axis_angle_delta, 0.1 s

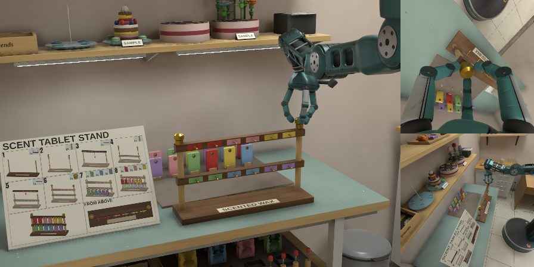R 642 -88 261, -18 21 -96, -18 95 24, 33, tips 0 -25 153, 21 12 153, -21 12 152. Base. Camera -701 700 667, 91 -31 -28, -33 -94 -3

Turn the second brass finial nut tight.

position: 0.0 0.0 0.0; rotation: 0.00 0.00 1.00 26.0; gripper: 3.4; thumb: 0.0 0.0 0.0; index: 0.1 0.1 0.0; middle: 0.0 0.0 0.0
base: 0.0 0.0 0.0
